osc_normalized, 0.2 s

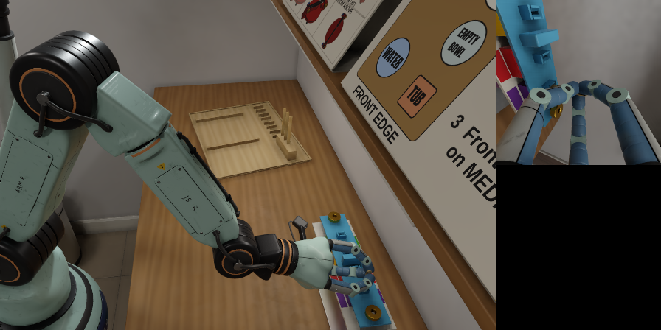R 584 -114 169, 93 -4 -36, 28 -54 80, 0, tips 0 -6 146, 6 4 146, -9 6 147. Base. Camera 320 -516 756, 10 78 -62, 99 -12 0

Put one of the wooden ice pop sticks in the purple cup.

[0.000, 0.000, -0.048, 0.000, 0.000, 0.000, 1.00, 0.000, 0.000, 0.000, 0.000, 0.000, 0.000, 0.000, 0.000, 0.000, 0.000, 0.000, 0.000]
